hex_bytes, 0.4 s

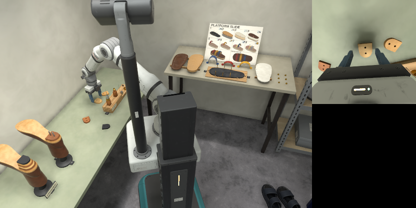R -478 999 1243, 0 100 -1, 52 1 85, 68. Base. Camera 1037, -4 66 75, 100 5 0

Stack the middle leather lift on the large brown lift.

81283887680080080060B800800800
